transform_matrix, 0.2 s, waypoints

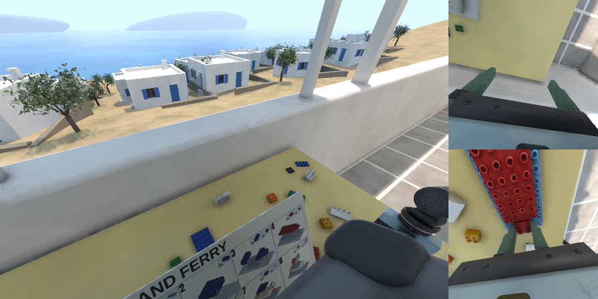R 147 -545 47, 1 26 -97, -100 0 -1, 31. L 463 368 399, 1 0 -100, 0 100 0, 110. Base. Head -31 37. Camera 198 -45 577, 69 -41 -60, -51 -86 0
right matrix: 0.007 -1.000 0.011 0.147 -0.965 -0.004 0.261 -0.545 -0.261 -0.013 -0.965 0.047; gripper: 0.031
left matrix: -1.000 0.000 0.009 0.463 0.000 1.000 0.000 0.368 -0.009 0.000 -1.000 0.399; gripper: 0.110
base: 0.000 0.000 0.000
head: -0.541 0.642

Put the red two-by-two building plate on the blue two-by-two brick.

right matrix: 0.007 -1.000 0.012 0.148 -0.965 -0.004 0.261 -0.547 -0.261 -0.013 -0.965 0.044; gripper: 0.000
head: -0.540 0.642
